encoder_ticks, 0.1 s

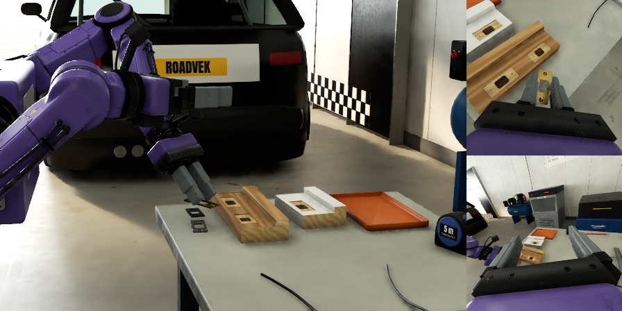R joints 139 125 75 144 95 48 -22, 411 -308 1148, 85 52 -7, 52 -85 1, 94. L joints 123 29 60 127 50 43 59, 446 -41 913, 47 -50 -73, -74 -67 -1, 27. Torso joints 657. Camera 267 -1461 1316, 16 96 -22, 99 -16 1
3627,3475,2904,3685,3125,2599,1798,94,3453,2376,2725,3495,2617,2538,2714,27,657

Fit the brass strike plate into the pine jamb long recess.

3627,3474,2904,3685,3124,2599,1800,94,3491,2442,2684,3454,2913,2408,2367,0,657
